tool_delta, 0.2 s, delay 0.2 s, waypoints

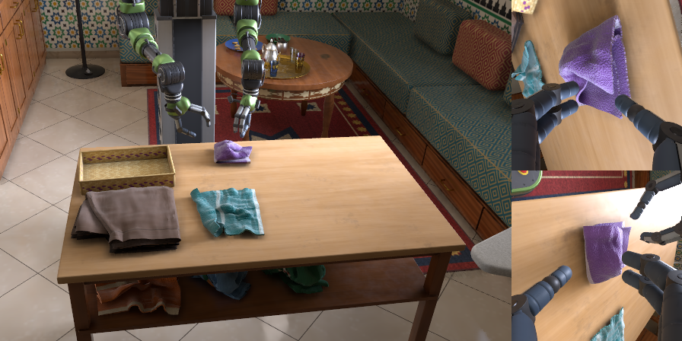R -159 930 1816, 67 74 7, 74 -67 7, 55, tips 0 -37 146, 12 36 147, -12 36 146. L -8 958 1858, -22 74 -63, 25 67 70, 40, tips 0 29 146, 12 -28 147, -12 -28 147. Base. Camera 1036, 3 52 85, 100 -5 0

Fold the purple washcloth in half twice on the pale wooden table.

R500500500499500500501t500499501i500500500m500500500 L520502507500501501499t500500500i500500500m500500500 B500500500
